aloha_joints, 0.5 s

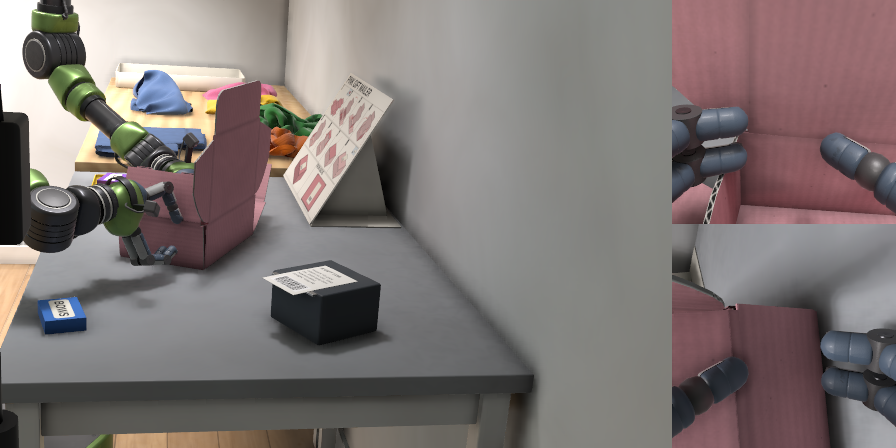R joints 22 7 62 94 -94 52, 537 -161 843, 45 71 -54, 1 -61 -79, 40, tips 0 -29 129, 12 28 131, -12 28 131. L joints -19 -12 79 134 -26 -45, 551 73 872, 99 4 -9, 4 -100 -1, 40, tips 0 29 129, 12 -28 131, -12 -28 131. Torso joints 696. Base. Camera 1167 -1415 1284, -26 92 -28, 95 29 7
[-0.336, -0.206, 1.371, 2.333, -0.453, -0.787, 0.31, 0.000, 0.029, 0.129, 0.012, -0.028, 0.131, -0.012, -0.028, 0.131, 0.376, 0.116, 1.074, 1.645, -1.634, 0.909, 0.32, 0.000, -0.029, 0.129, 0.012, 0.028, 0.131, -0.012, 0.028, 0.131, 0.696, 0.000, 0.000, 0.000]

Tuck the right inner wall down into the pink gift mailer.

[-0.331, -0.198, 1.343, 2.375, -0.481, -0.832, 0.31, 0.000, 0.029, 0.130, 0.012, -0.028, 0.131, -0.012, -0.027, 0.131, 0.193, -0.060, 1.436, 1.525, -1.337, 0.943, 0.33, 0.000, -0.029, 0.129, 0.012, 0.028, 0.131, -0.012, 0.028, 0.131, 0.696, 0.000, 0.000, 0.000]
